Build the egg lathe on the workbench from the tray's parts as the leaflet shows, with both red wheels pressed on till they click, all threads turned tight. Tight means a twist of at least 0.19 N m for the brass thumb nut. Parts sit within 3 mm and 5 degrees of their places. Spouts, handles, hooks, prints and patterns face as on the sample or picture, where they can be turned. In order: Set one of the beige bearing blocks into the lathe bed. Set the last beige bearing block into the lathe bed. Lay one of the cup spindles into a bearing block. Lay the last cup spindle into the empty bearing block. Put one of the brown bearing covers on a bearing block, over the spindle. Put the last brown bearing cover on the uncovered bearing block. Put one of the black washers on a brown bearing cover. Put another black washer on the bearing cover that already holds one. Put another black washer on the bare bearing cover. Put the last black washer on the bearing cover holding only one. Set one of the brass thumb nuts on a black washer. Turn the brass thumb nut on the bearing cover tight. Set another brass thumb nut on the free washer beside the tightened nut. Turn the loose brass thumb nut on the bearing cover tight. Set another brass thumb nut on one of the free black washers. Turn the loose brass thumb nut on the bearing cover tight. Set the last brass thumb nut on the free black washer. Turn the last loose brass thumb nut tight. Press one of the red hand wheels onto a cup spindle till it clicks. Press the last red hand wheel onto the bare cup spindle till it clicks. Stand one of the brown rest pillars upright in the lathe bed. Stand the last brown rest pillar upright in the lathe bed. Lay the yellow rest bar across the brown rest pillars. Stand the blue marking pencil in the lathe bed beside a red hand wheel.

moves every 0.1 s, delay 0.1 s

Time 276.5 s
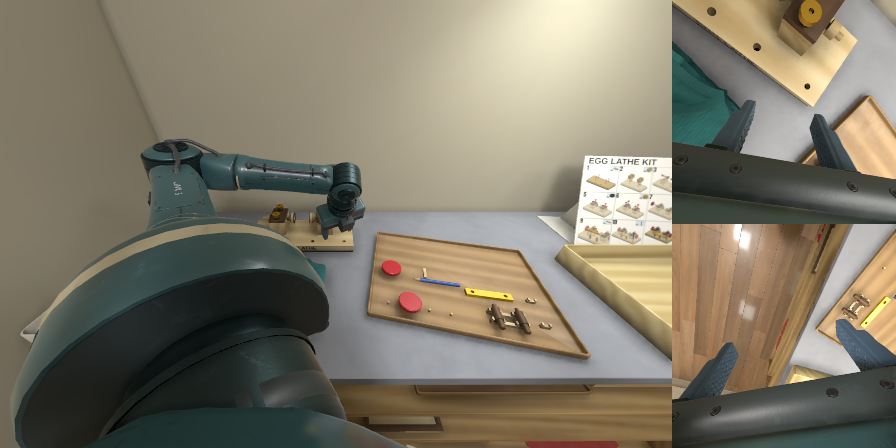C535 R608544268500600500446500584110e598500194 L501596376490588546592491537062e430537343 E557534

L550509473514511509500e560567517
L548509473513510509500e564549511
L541507477510507507500e556517510
L534507482507504505500e548494510
L528507485505503504500e542484508
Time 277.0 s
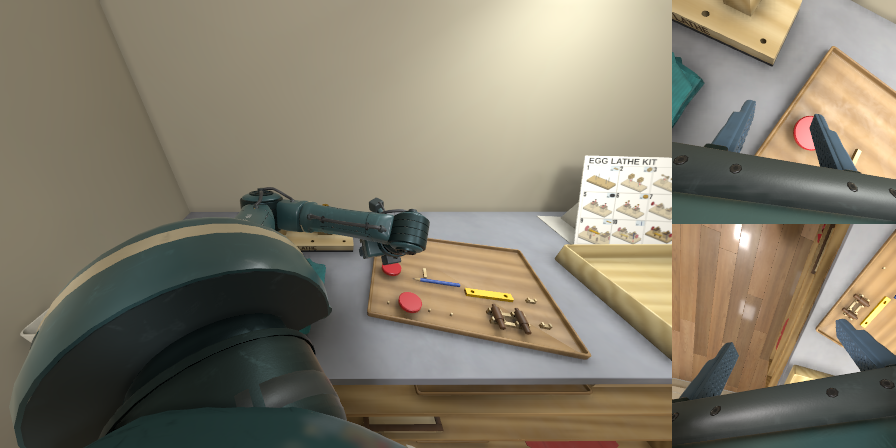C535 R608544268500600500446500584110e598500194 L525601362488574566598499520062e460563352 E557534

L527510486504503503500e540488504
L528517488e536498500
L525523493
L513523502
L503519507
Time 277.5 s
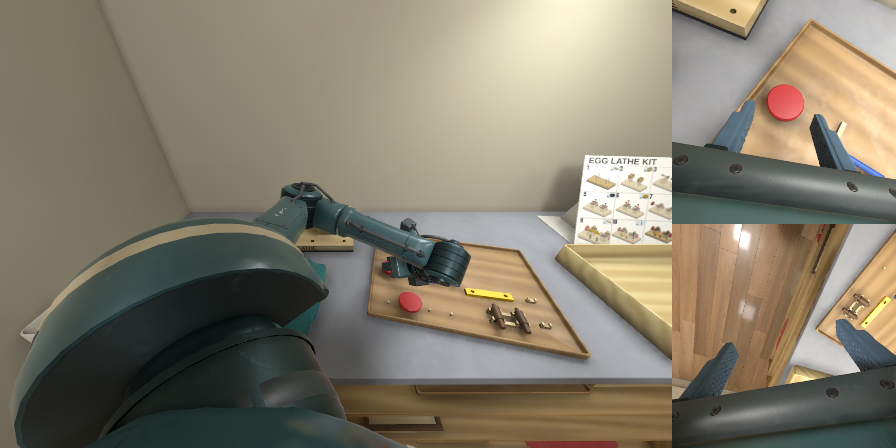C535 R608544268500600500446500584110e598500194 L539609357487571570599501517062e480560354 E557534

L499511506500500500500
hold
hold
hold
L499505504
L498510509500500501500
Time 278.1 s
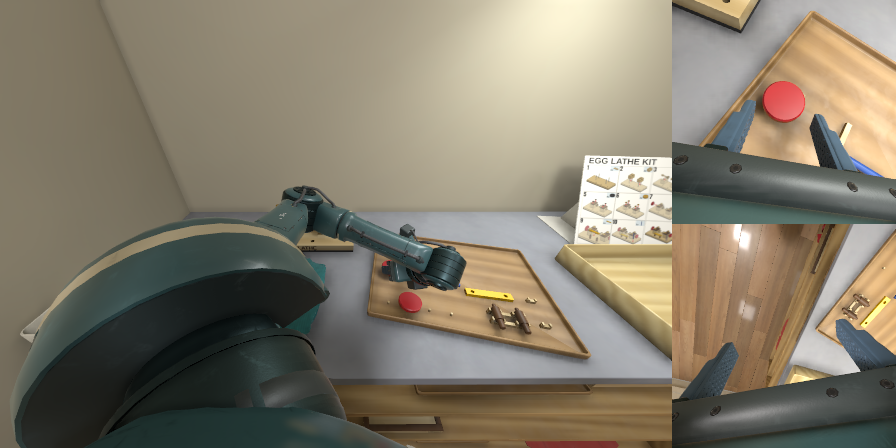C535 R608544268500600500446500584110e598500194 L539613359487571570598501517062e480562353 E557534

L497513513
L497513514
L498512512
L499510510
L499506506
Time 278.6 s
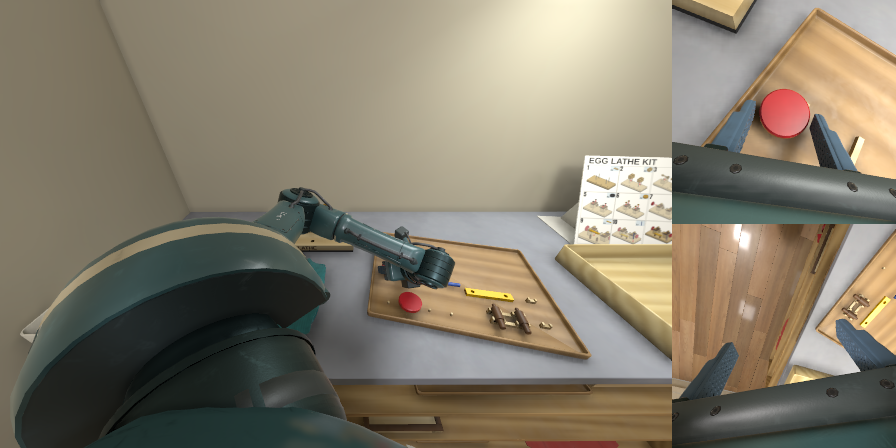C535 R608544268500600500446500584110e598500194 L538619365486570570598502517062e478563353 E557534

L499504503
hold
L500501501
L500500500500500500460
L500499500500500500460
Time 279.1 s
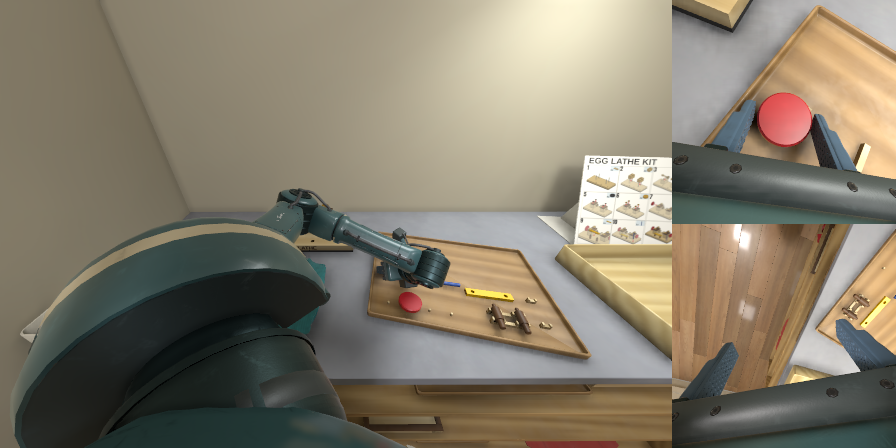C535 R608544268500600500446500584110e598500194 L538621367486570570598502517062e477563353 E557534

L500499500500500500460
L500500500500500500490
L500500500500500500490
L500496500500500500490
L500491500
